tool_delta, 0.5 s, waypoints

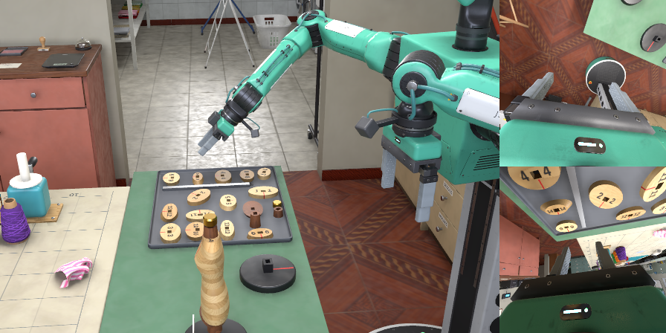R -151 748 1674, -67 74 -5, 8 0 -100, 49. L 256 487 880, 0 100 0, -26 0 97, 110. Base. Camera 1714, 0 44 90, 100 1 0

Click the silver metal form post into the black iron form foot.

R565499558500500500477 L500500500500500500500 B500500500
